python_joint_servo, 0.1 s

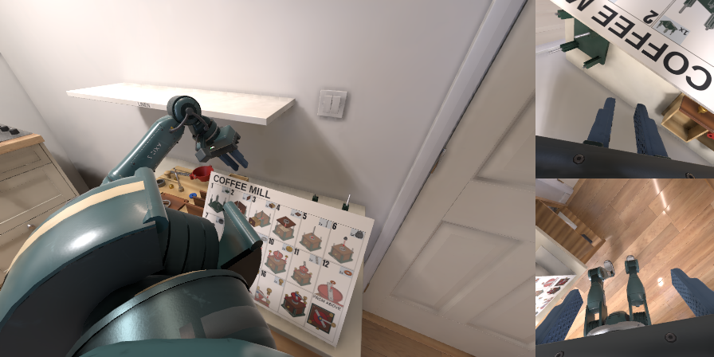R joints 136 36 -104 99 -52 98 -119, 391 -143 418, 0 0 -100, 0 -100 0, 110. L joints 135 128 -98 118 -92 94 -143, 278 541 264, 56 -7 -83, -57 69 -45, 25. Torso joints 411. Base. Head 57 34. Camera 77 74 557, 45 69 -56, 84 -54 0
right.servo_j([2.374, 0.624, -1.820, 1.730, -0.901, 1.712, -2.071])
right.gripper.move(0.110)
left.servo_j([2.348, 2.231, -1.717, 2.056, -1.599, 1.636, -2.496])
left.gripper.move(0.025)
torso.move(0.411)
base.move(0.000, 0.000, 0.000)
head.move(0.998, 0.599)

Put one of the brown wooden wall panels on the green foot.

left.servo_j([2.311, 2.259, -1.682, 1.939, -1.640, 1.681, -2.429])
